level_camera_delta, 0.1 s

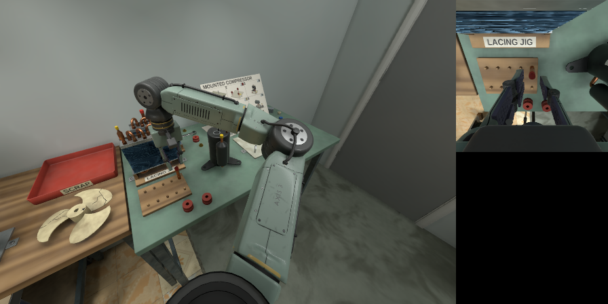R -196 377 411, 0 100 1, 85 0 53, 30. Base. Head -9 39. Camera 483, 0 63 78, 100 0 0

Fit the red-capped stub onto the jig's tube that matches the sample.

R500520501499499500500
